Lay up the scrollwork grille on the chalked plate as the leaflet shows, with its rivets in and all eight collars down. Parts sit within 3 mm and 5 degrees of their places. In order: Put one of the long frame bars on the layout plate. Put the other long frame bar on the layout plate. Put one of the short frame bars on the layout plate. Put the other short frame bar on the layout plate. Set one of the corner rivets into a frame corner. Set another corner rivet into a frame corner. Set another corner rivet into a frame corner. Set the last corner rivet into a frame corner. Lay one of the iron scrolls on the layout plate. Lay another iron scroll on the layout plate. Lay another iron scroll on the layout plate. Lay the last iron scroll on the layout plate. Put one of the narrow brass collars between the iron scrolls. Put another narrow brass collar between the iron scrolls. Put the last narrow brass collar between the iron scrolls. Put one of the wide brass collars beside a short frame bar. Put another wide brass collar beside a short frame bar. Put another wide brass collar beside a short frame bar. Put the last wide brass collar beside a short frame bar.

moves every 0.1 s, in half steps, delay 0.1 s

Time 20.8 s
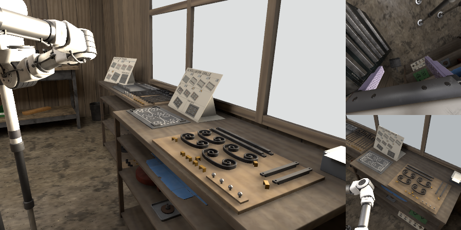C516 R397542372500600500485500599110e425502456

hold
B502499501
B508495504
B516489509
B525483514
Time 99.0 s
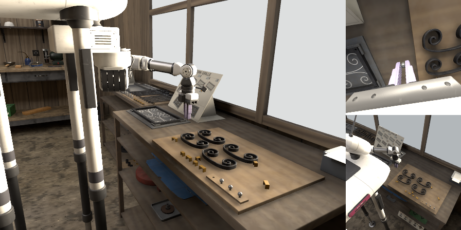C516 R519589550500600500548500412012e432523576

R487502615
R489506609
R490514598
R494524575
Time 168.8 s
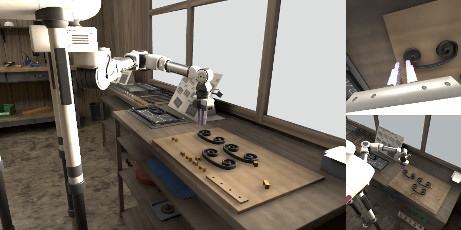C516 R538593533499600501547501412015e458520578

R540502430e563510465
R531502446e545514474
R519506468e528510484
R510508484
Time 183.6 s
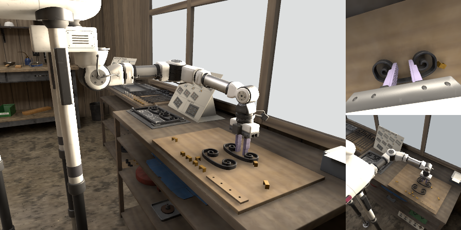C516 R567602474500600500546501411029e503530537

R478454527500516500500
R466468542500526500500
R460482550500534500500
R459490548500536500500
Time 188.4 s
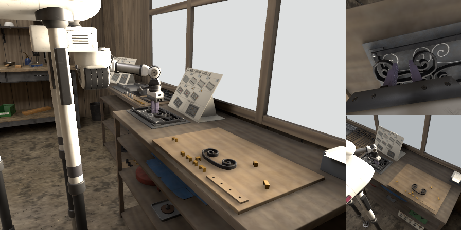C516 R476597588499600501451499587029e386526579

R500510500500500500500
hold
R500500500
hold
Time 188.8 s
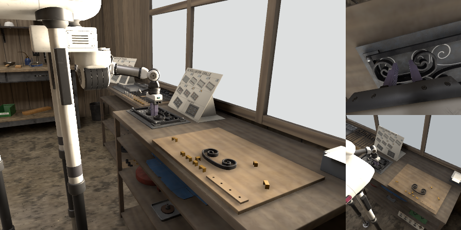C516 R475600588499600501452499588029e386527578

hold
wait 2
R498498501496500506500
R496500502495500512500
R498506501496500509500
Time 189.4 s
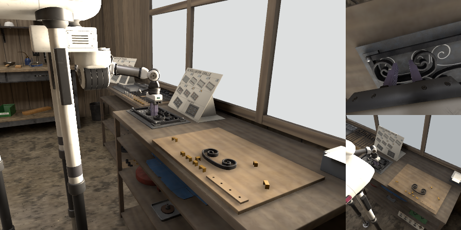C516 R475600589498600500452499588029e387527579

R500510500
hold
R503502501
R503500501501500497500
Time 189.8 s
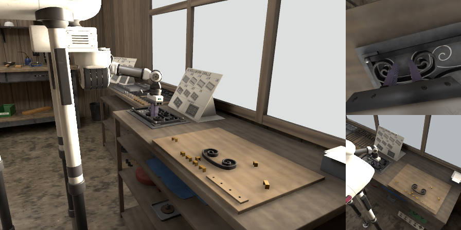C516 R475601589494600498452499588029e389527580

R503502501504500494500
R500504500504500494500
R498508501504500494500
R499512498502500495500
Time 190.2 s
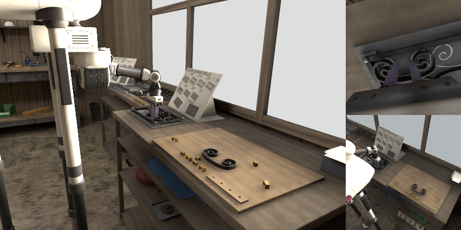C516 R475602589497600499452499588029e388528579

R501512497502500495500
R501508497
R499506498
hold
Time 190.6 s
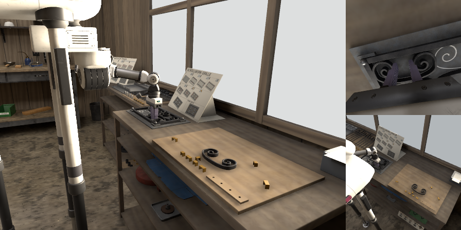C516 R476605589500600501452500588029e386530579

R500500500
hold
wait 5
R500498500499500498490
R500498500499500498490
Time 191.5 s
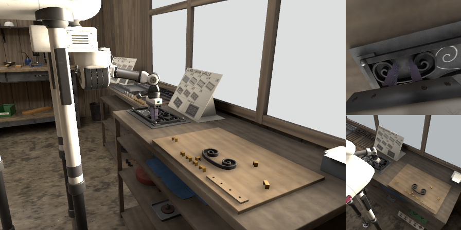C516 R475605589500600501452499588029e386530579

R500498500500500500490
hold
R500500500500500500496
hold
hold
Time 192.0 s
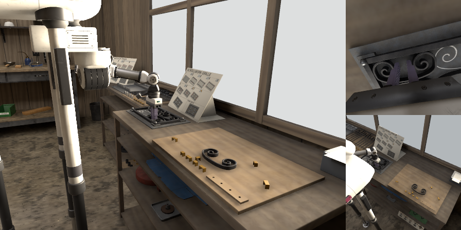C516 R475605589500600501452499588019e386530578

hold
hold
hold
R500490500
R502476499
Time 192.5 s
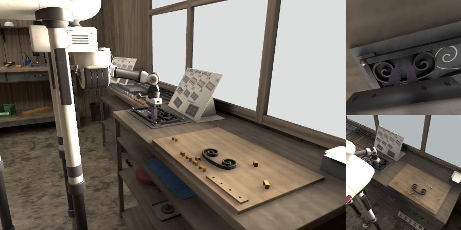C516 R475605589500600501452500588015e386530578

R503460496e502486499
R506450490
R517456467
R531468439
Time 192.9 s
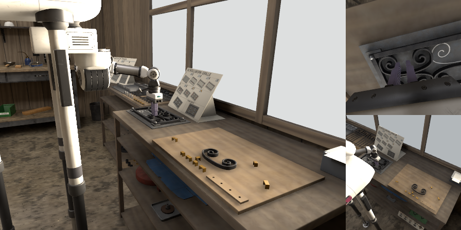C516 R476596587500600501452499588015e386527578

R545484416
R552494408
R553498403
R553500401
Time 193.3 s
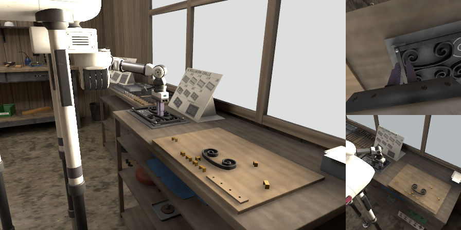C516 R486593570500600501452499588015e394524581

R553500401498502501500e584510520
R553500403
R553500403
R551502402
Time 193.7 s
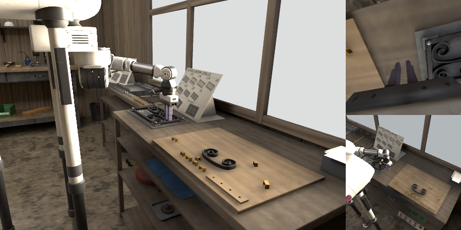C516 R497593549500600501453499588015e412525585

R551500402
R553500403
R553500403
R553502403
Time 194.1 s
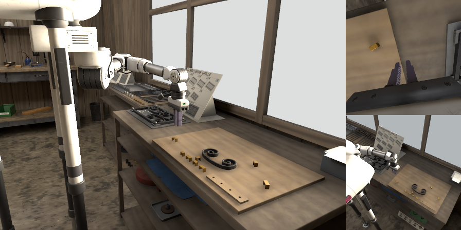C516 R508593528500600501453499588015e435525585

R552502404
R552500404
R553500403500502500500
R553500403e607510441
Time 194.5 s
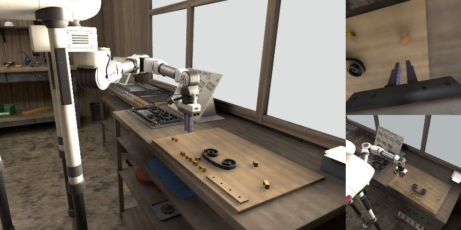C516 R519593508500600501453499588015e459525578

R553500403e597510439
R552500404e590508434
R553500403e586504427
R552500404e580508423
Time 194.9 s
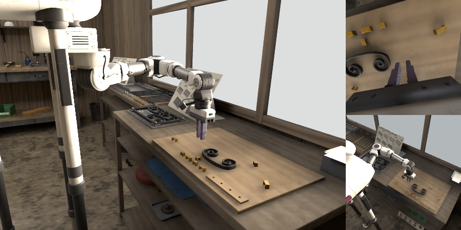C516 R530593487500600501454499589015e480527565

R550500409
R545502416
R537504432
R529504447
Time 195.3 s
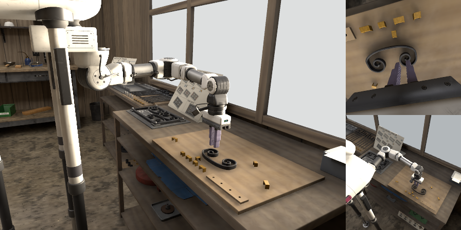C516 R540593468500600501454499589015e495528549

R519506468
R510506484
R504504495
R499502498
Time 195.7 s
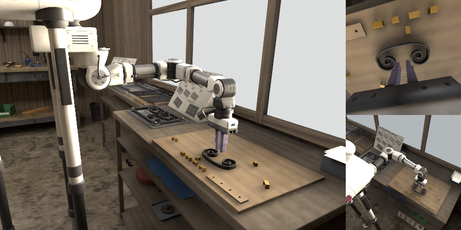C516 R544595462500600501454499589015e500529542

R500502500
hold
hold
hold
R498512501
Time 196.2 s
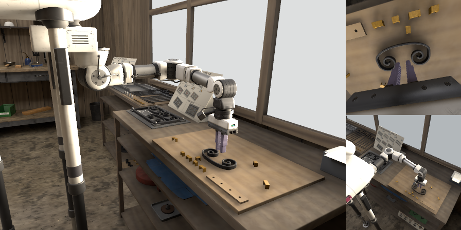C516 R544595462500600501454499589015e500529542

R499524503
R501532502
R501532502
R500526500
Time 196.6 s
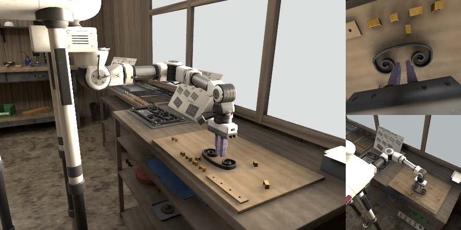C516 R544600462500600501454499589015e500531542

R500516500
hold
R500502500
hold
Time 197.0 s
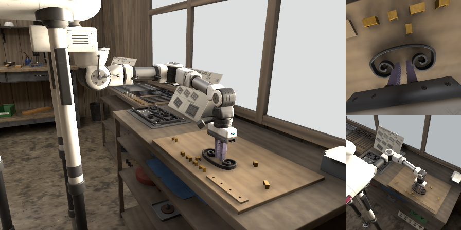C516 R544603462500600501454500589015e500533542

hold
R500502500500500500519
hold
R500502500
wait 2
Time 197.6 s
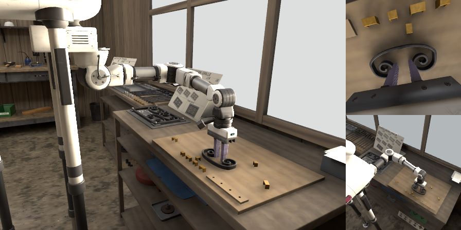C516 R544603462500600501454500589029e500533541

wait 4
R500490500
R500478500
R498458505
R491446514500496500500
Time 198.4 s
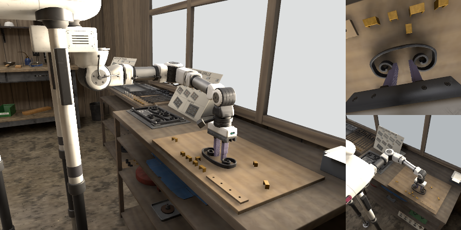C516 R544601462500600501454499589029e500532542

R480452535500484500500
R470468556500474500500
R464482566500466500500
R462490567500462500500
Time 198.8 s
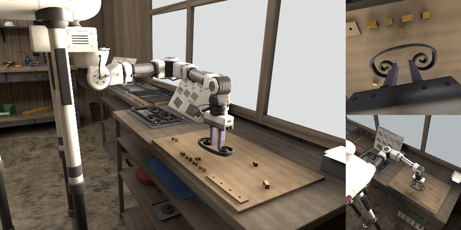C516 R540593469501600501445500583029e496527548

R462496567500462500500
R462498567500462500500e446504557
R462498567501460502500e446504553
R464498566501460502500e444498549
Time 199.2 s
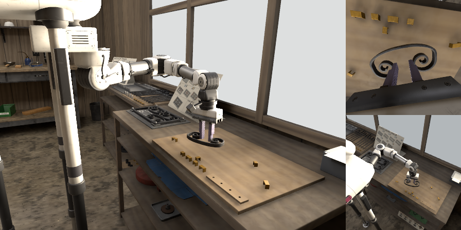C516 R532592483501600501424500565029e485526561

R464498566500462500500
R464498566500462500500
R464498566500462500500
R462498567500462500500
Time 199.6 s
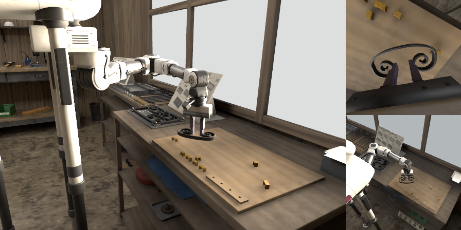C516 R525591498501600502409500541029e472525571

R462498567500462500500
R462498567500462500500
R464498566501462502500
R465498567499462503500
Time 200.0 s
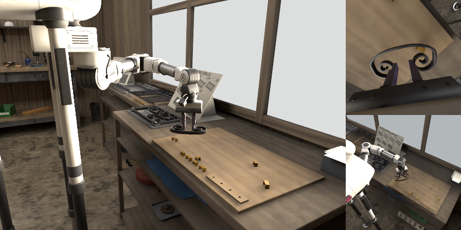C516 R517591512501600502401501514029e457524579

R465498567498460501500
R464498566500460500500
R464498566502462499500
R464498566500462500500e421500512
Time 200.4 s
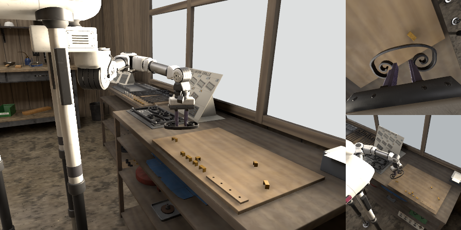C516 R509591526500600502401500485029e441523584

R463498568500462500500e423506508
R463498568500462500500e426504504
R464498566500462500500e428498501
R464500566500462500500e431496497
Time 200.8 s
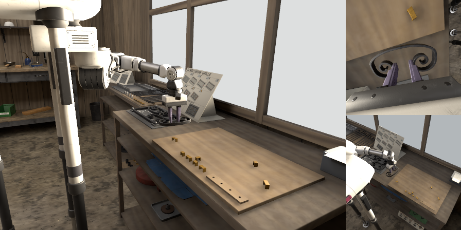C516 R502591540500600502409501458029e424523586

R465498567500462500500
R463498568500460500500
R462500567500460500500
R464498566500462500500
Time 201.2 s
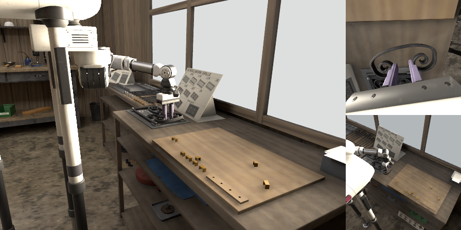C516 R494591554500600502425501434029e409523585

R464498566500462500500
R463498568500462500500
R463498568500462500500
R463498568500462500500
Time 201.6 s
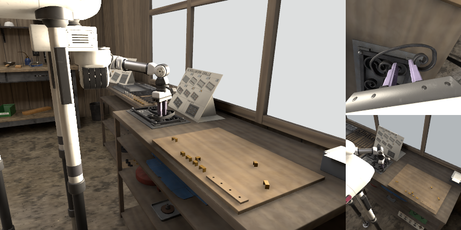C516 R486591568499600501446501416029e397522582

R465498567500462500500
R463498568502462499500e463504485
R462498567502462499500e463504485
R462498567500460500500e469502487
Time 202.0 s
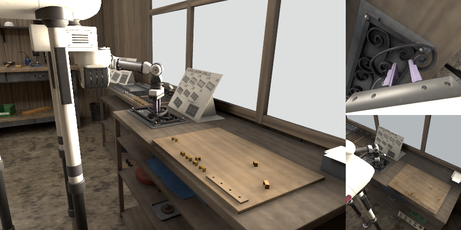C516 R479591583499600501472501404029e388522579

R465498567500460500500e474500489
R465498567500462500500e479504490
R464498566500462500500e482502491
R462498567500462500500
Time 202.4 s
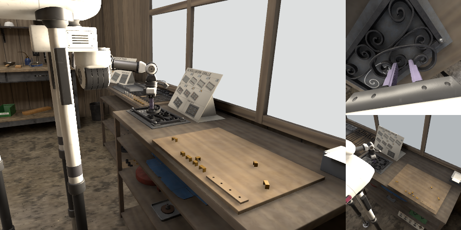C516 R471591597499600501500501400029e383523577

R462500567500462500500
R463500568500462500500
R463504568500462500500
R464510566500464500500
